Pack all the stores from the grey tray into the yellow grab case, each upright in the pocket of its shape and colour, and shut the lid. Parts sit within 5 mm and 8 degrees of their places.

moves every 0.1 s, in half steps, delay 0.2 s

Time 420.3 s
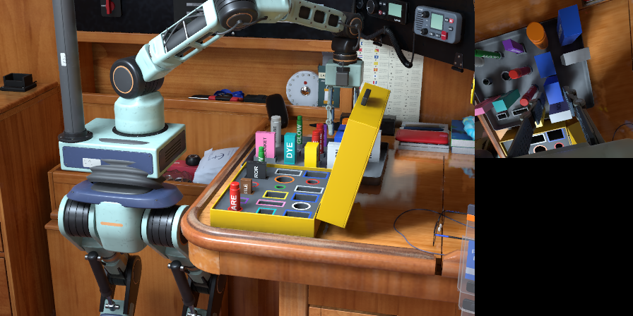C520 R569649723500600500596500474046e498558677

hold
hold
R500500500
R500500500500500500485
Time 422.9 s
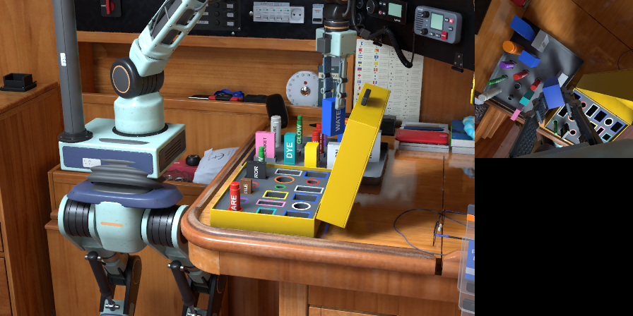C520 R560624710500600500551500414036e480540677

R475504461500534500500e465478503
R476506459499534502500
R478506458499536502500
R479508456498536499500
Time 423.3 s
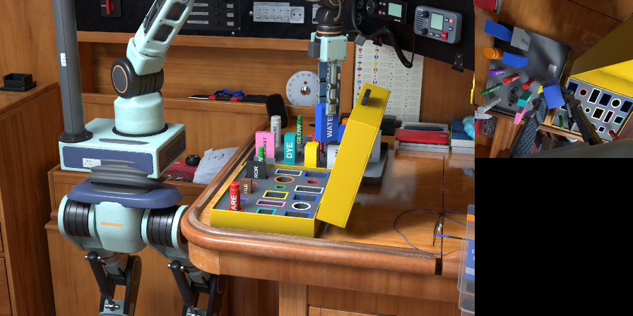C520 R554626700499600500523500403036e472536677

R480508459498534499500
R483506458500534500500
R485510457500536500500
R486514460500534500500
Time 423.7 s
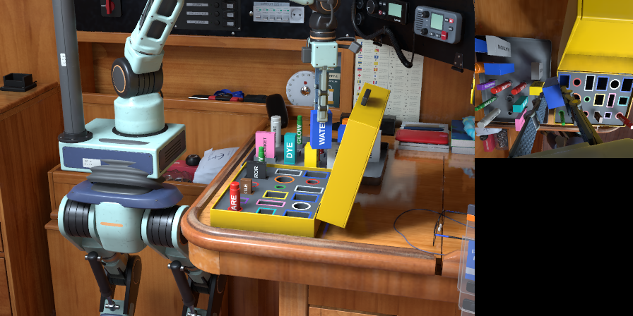C520 R550628692500600500499500400036e467533676

R490516466500530500500
R494524477500522500500
R496536489500512500500
R497536496499506502500
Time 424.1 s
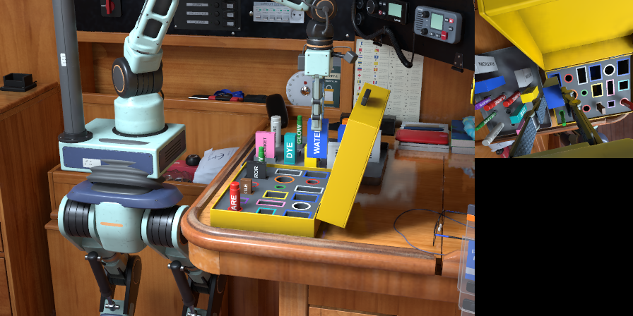C520 R548632684500600500477500403036e465533675

R500526500
R500514500
R500504500
hold
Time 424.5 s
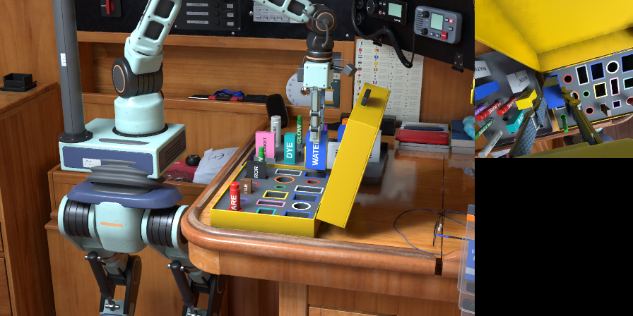C520 R547638684499600500474500403036e467534674

hold
R499502502
R499508502
R500516500
R500524500
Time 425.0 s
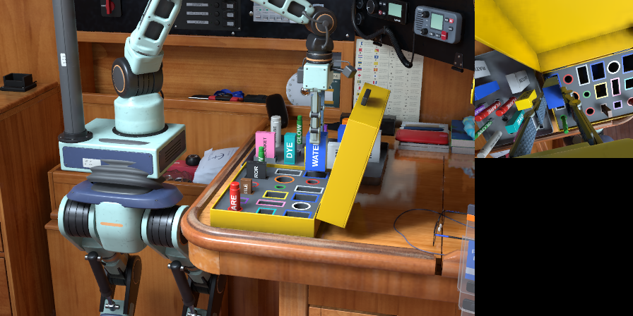C520 R547639684499600500474500403036e467535674

R500530500
R502532501501500498500
R500532500
R500532500
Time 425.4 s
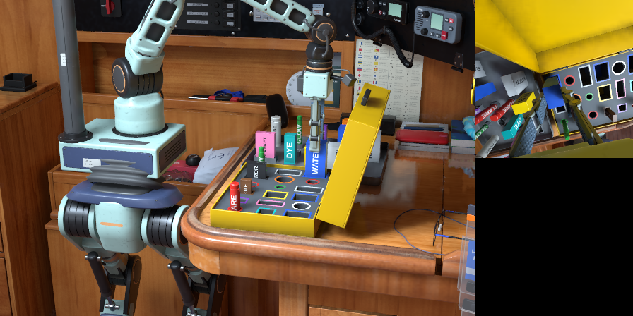C520 R547646684500600500474500403036e470537672

R500526500
R500516500
R498506499
hold
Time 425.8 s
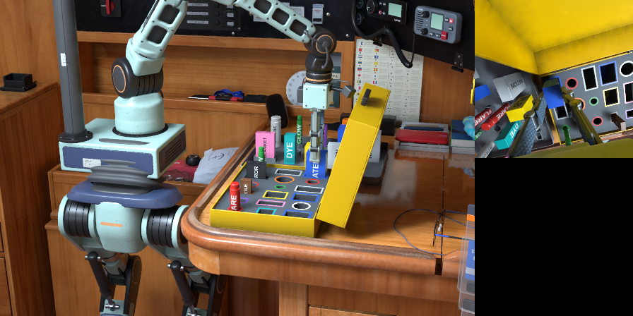C520 R547651684500600500474500403036e472539670

R500500500
hold
R500500500500500500510
R500500500500500500504
hold
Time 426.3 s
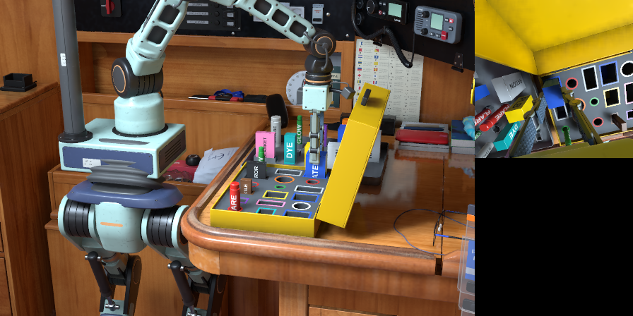C520 R547652684500600500474500403037e472539670

hold
R500496500
R500478500e492488512
R501454503
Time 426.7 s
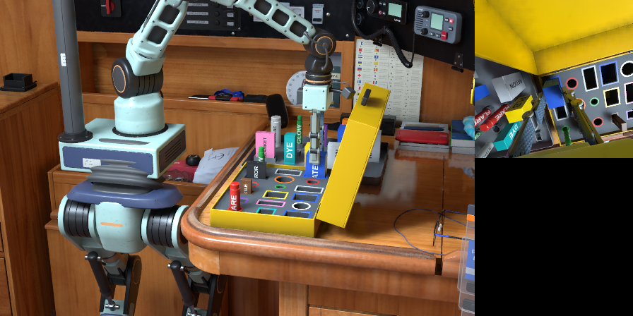C520 R547651684500600500474500403040e472539670

R505434509
R514430516500500500496
R527442536
R539458553
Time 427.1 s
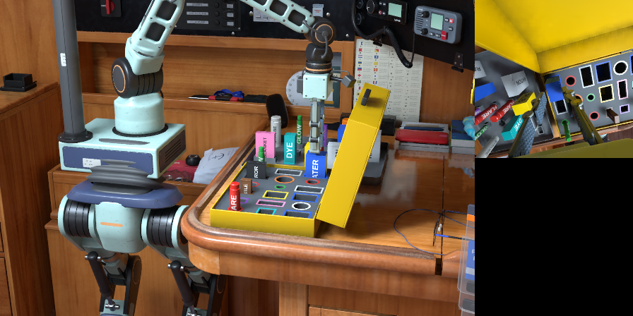C520 R548640685500600500474500403039e468535674

R546482561
R549500564
R549516564
R543524557
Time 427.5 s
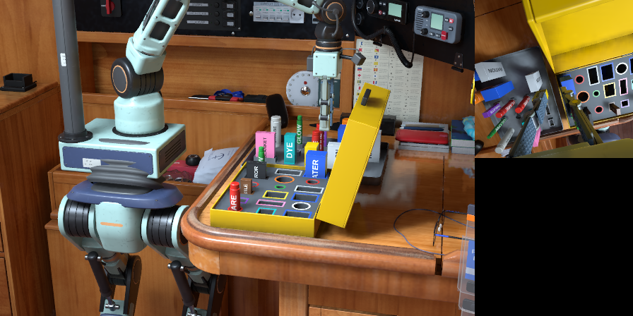C520 R557633697500600500474500403036e477537678

R529534537
R512538512
R502532501e511514487
R498522499e505512485
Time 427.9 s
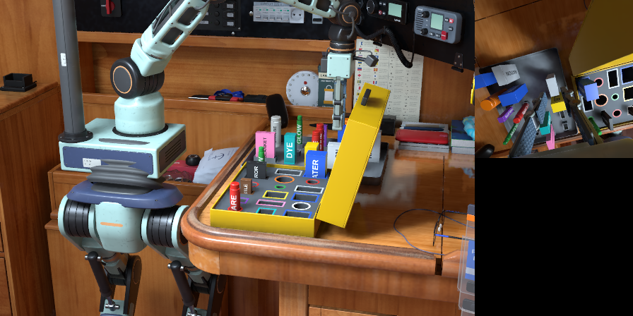C520 R565640707499600500474500403036e486543680

Re501508489
R500502500
hold
hold
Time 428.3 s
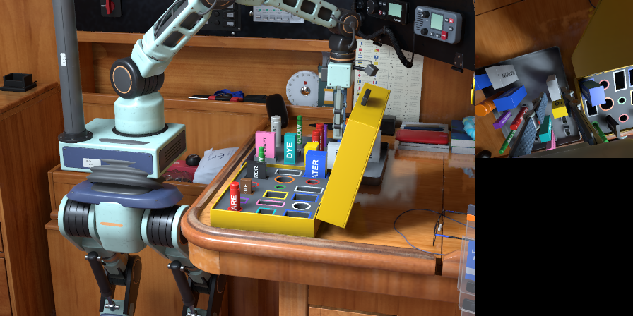C520 R565643707500600500474500403036e486545678

R500514500
R502528501
R503538499
R501540498
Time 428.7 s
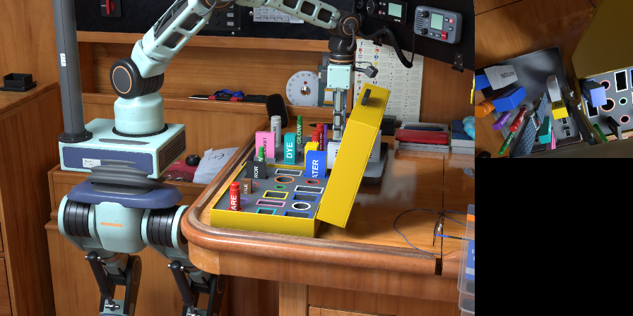C520 R565647707500600500474500403036e488546678

R500532500
R499524502
R500512500
hold
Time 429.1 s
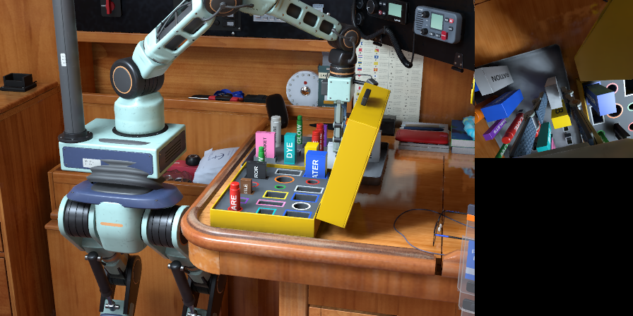C520 R565654707500600500474500403036e490549677

hold
R500500500500500500485
hold
hold
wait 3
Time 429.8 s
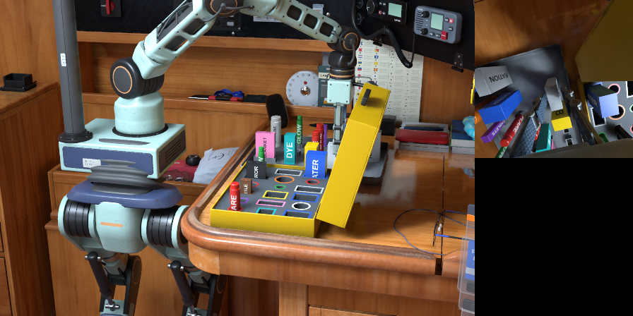C520 R565654707500600500474500403031e490549677

hold
hold
R500486500
R500464500
R498438499
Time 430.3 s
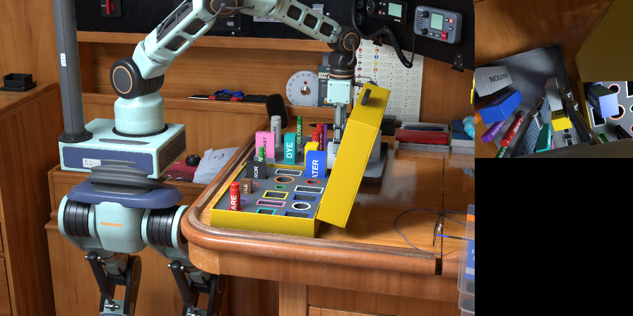C520 R565654707500600500474500403026e490549677

R495418497
R480412490
R461418479
R451438460
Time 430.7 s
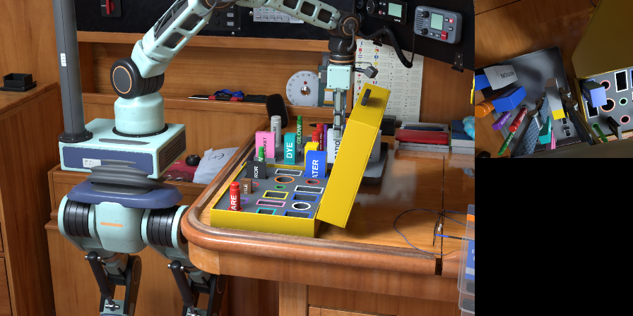C520 R564639706500600500474500403026e483542678

R448462439
R452476421e440472486
R461482412
R466486410
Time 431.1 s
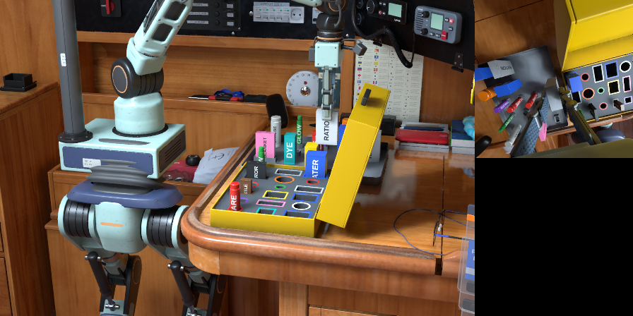C520 R553627695501600500474500403026e468534676

R470490407
R472496408
R474506404
R478524418
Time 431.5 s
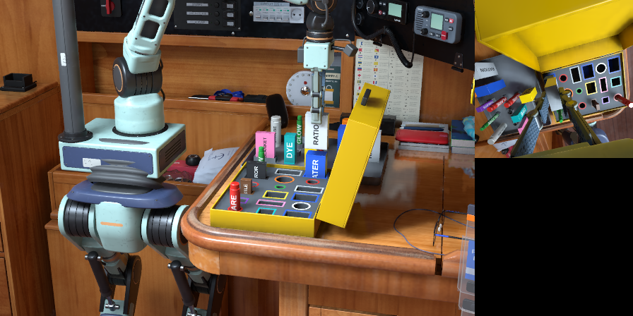C520 R545624673500600501474501403026e460533670

R483546440
R490556466
R495552487
R499540497
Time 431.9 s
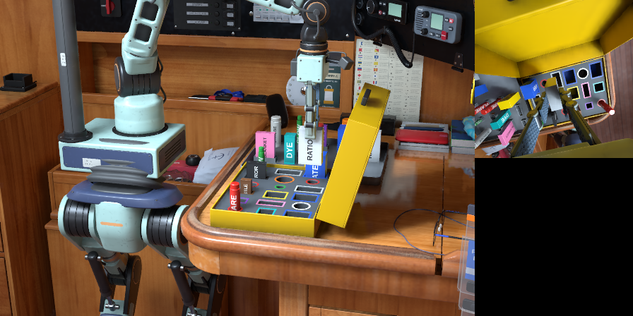C520 R541632659500600501474501403026e457536664

R500526500
R500514500
hold
hold
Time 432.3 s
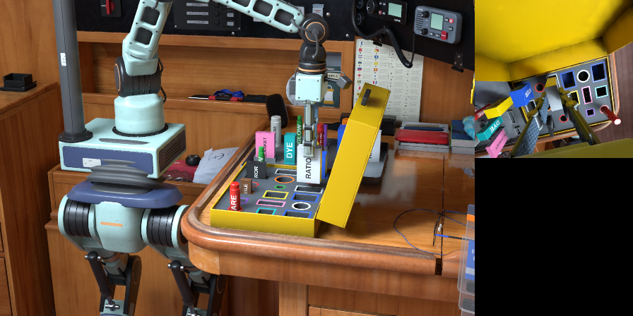C520 R541640659500600500474500403026e459538662

hold
R500502500
R500508500
R499518502
R499524502e508504502
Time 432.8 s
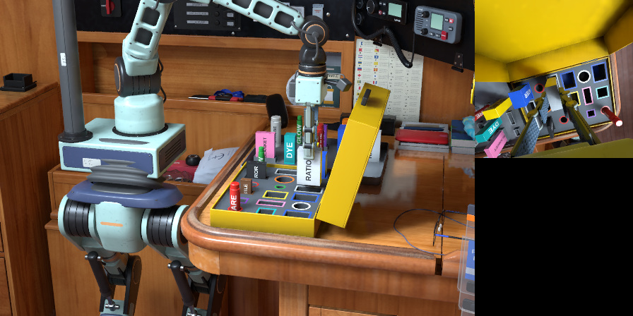C520 R541641659500600500474500403026e459539662

R502528501
R501532498
R501534498
R500532500
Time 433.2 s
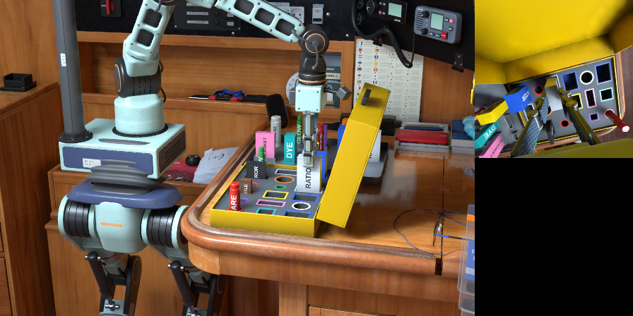C520 R541647659500600500474500403026e461541661

R499526502
R500516500
R500508500
R500502500
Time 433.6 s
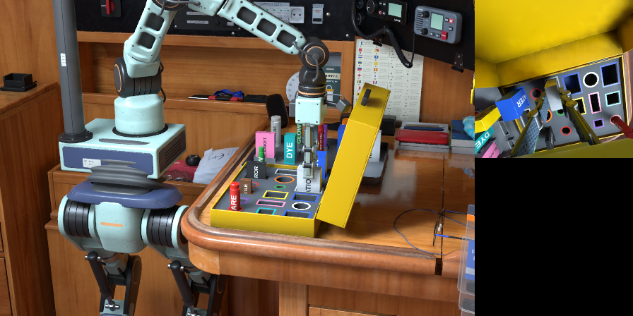C520 R541653659500600500474500403026e463543659

hold
hold
R500502500500500500510
R500502500500500500504
hold
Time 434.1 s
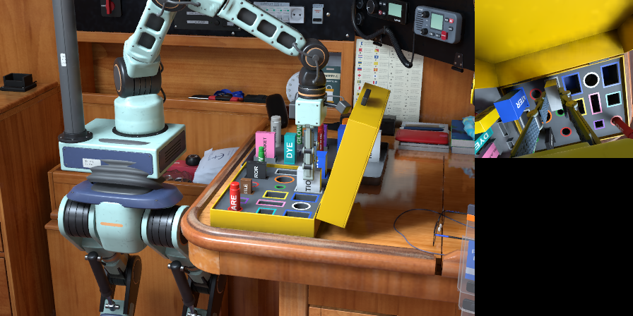C520 R541653659500600500474500403031e463543659

hold
R500486500
R500464500
R498442508
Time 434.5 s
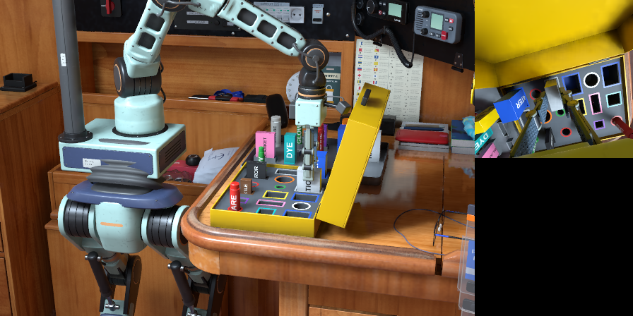C520 R541652659500600500474500403030e463542659

R497428523
R495430547500500500510
R493448568
R492468583
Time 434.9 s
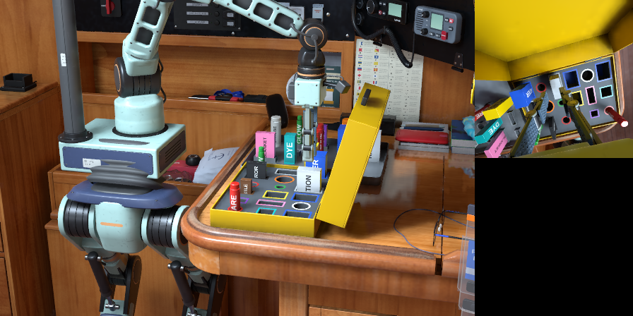C520 R540637666501600500474500403031e458536665

R491484589
R492494592
R492500592
R491500596
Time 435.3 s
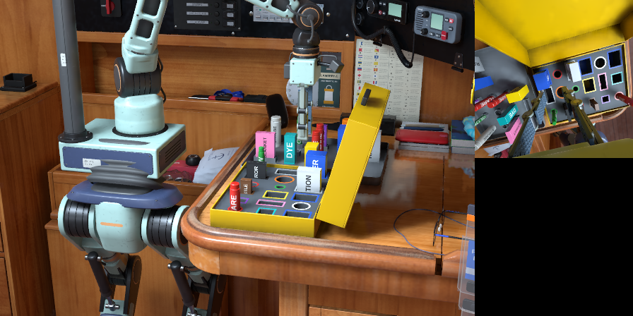C520 R539634683501600500474500403040e458531674

R491500591e512484539
R492500592
R492502592
R490502593
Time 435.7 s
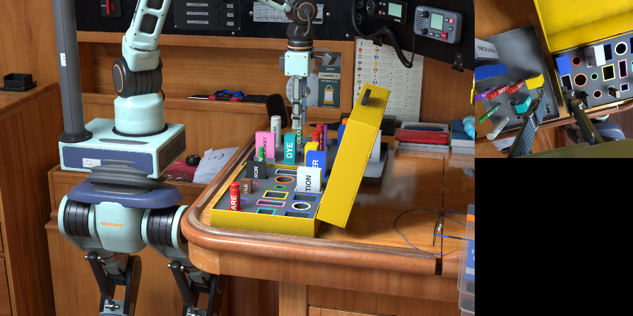C520 R537634704500600500474500403040e460527682

R491502591
R492506588
R493512581
R494524562
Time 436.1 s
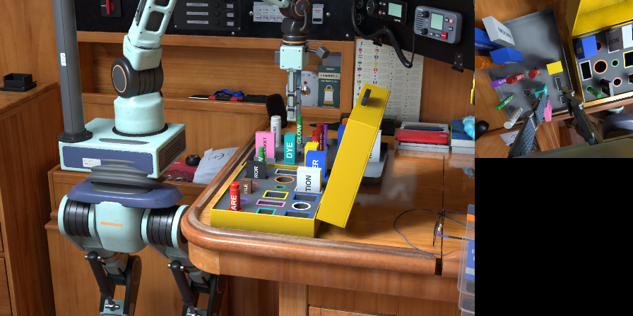C520 R535634724500600500474500403040e464527688

R497534532
R499536506
R500526500
R500516500500500500500
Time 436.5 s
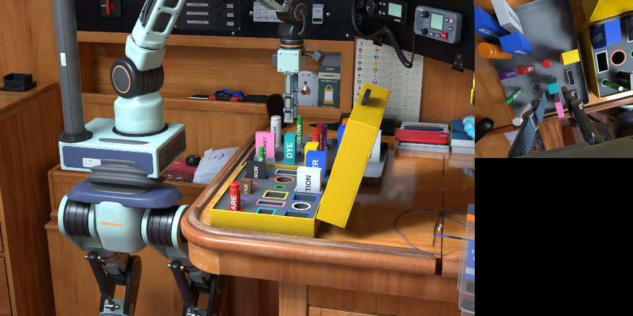C520 R535641732500600500474500403040e470529690

hold
hold
hold
hold
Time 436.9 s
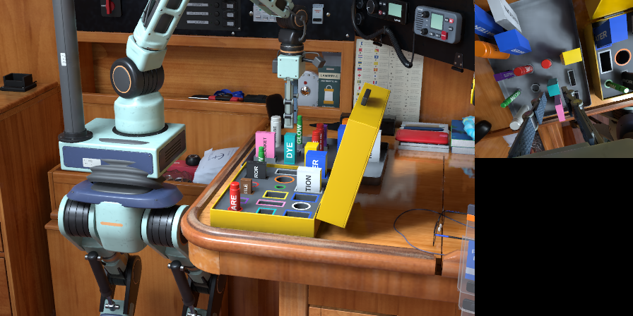C520 R534643733500600500474500403040e471529690

R502512501
R502524501
R500530500
R500528500
R501528498
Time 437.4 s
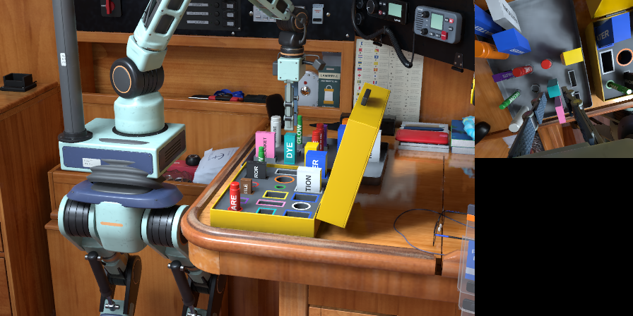C520 R535646733500600500474500403040e474531689

R500528500
R500524500
R500520500
R500512500
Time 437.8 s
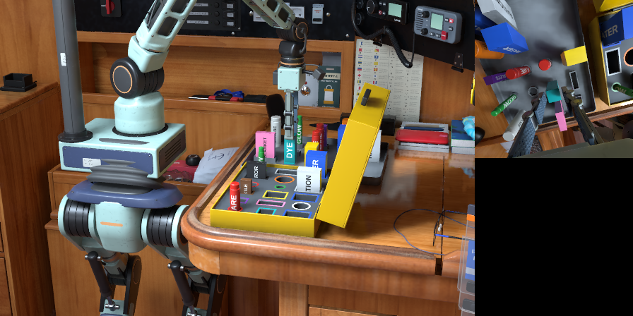C520 R535653733500600500474500403040e477533689

hold
hold
R500500500500500500484
hold
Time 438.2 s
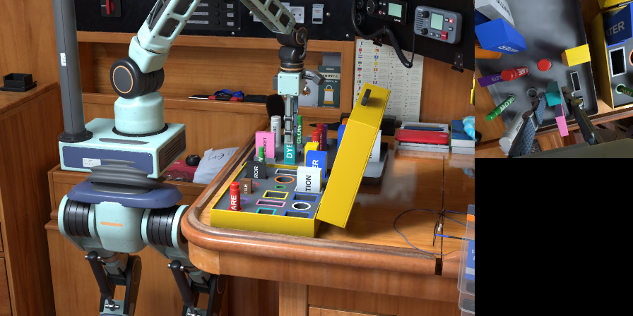C520 R535655733500600500474500403040e478534689

hold
hold
R500496500
R500476500
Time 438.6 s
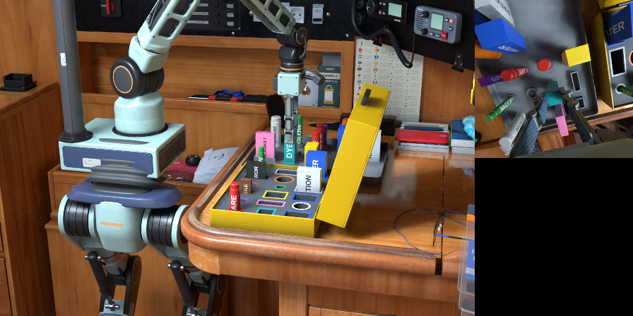C520 R535655733500600500474500403029e478534689

R498454495
R494446468
R488448438
R483462416e436476486
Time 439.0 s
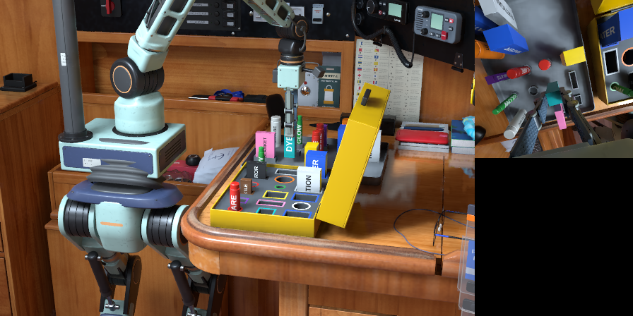C520 R534645728500600500474500403029e472530688

R482478406
R481486399
R482488397
R480490401
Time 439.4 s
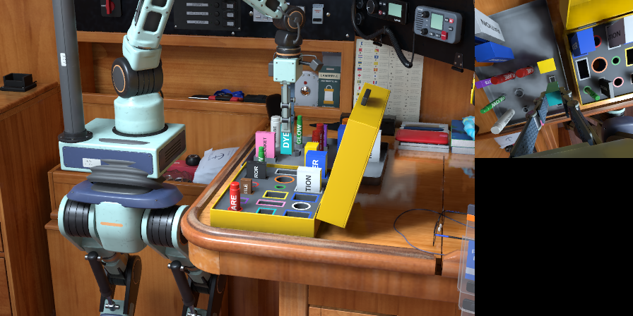C520 R530640709500600500474500403029e458526684

R479490398
R481492399
R481490399
R481490399
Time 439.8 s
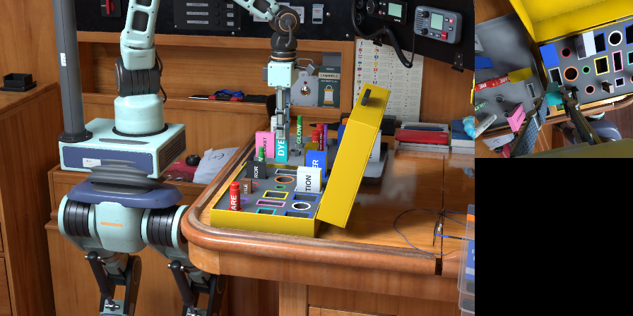C520 R526638687500600500474501403029e449526679

R482490397
R481490399e478508476
R481490399e480510477
R479490398e481514471
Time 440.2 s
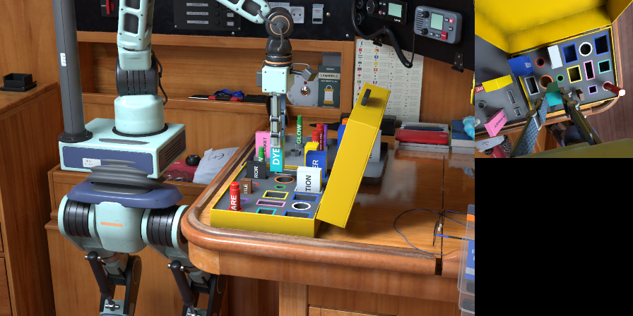C520 R521636665500600500474500403029e443527673

R482490397e483518467
R481492399e486520464
R481494399e487522462
R482500406e491524464
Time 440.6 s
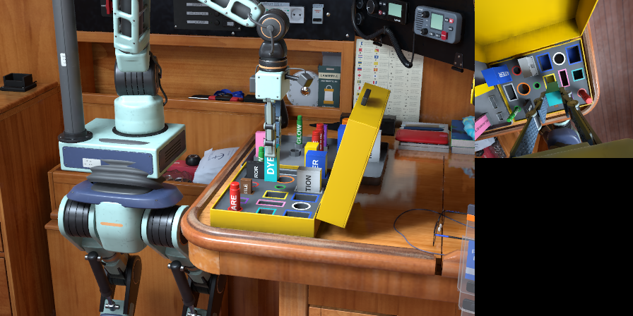C520 R516634640500600500474500403029e439531666

R484508420
R491522455
R497534483
R501532498
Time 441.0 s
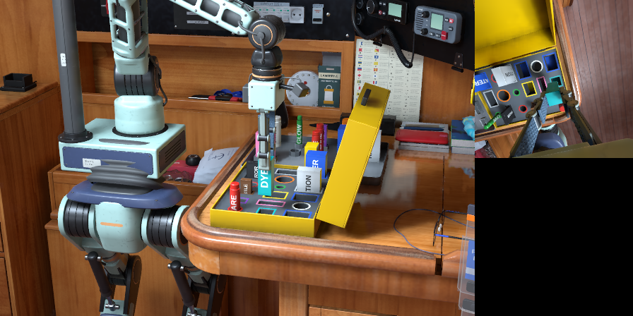C520 R513636626500600500474500403029e437536658

R502522501
hold
hold
hold
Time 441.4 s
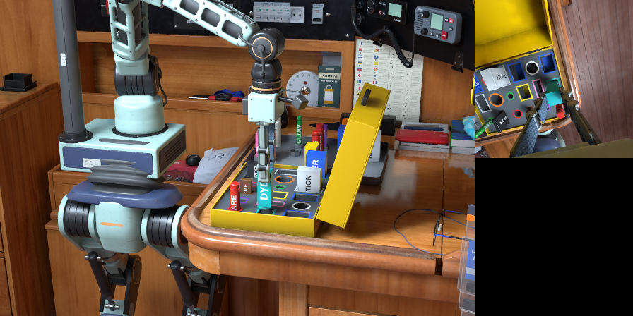C520 R513641626500600500474500403029e438538656

R500504500
R500510500
R500516500
R499524502
R500530500
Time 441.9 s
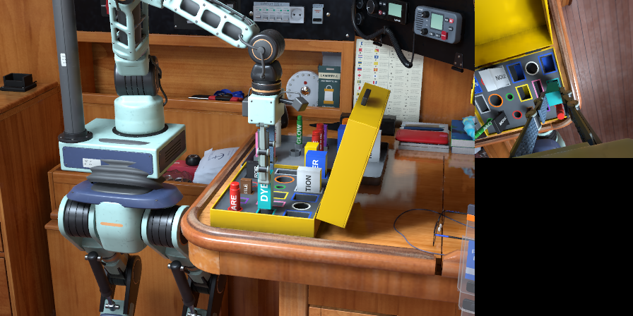C520 R513643626500600500474500403029e438539656

R502532501
R500532500
R498532499
R500526500
